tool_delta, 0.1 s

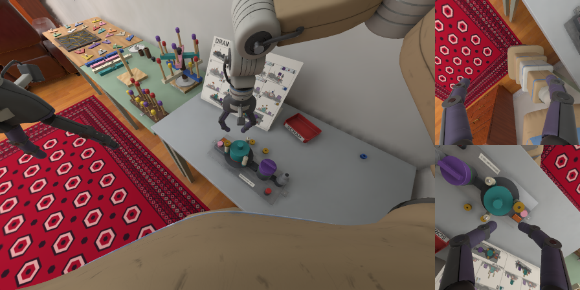R 54 395 314, 0 100 0, -100 0 8, 35, tips 0 -26 146, 0 26 146. L -306 257 157, 0 100 0, 99 0 15, 126, tips 0 75 146, 0 -74 147. Base. Camera 567, -2 84 54, 100 2 0

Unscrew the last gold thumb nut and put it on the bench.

R512516511500501554501t500500500i500500500 L500500500500500500500
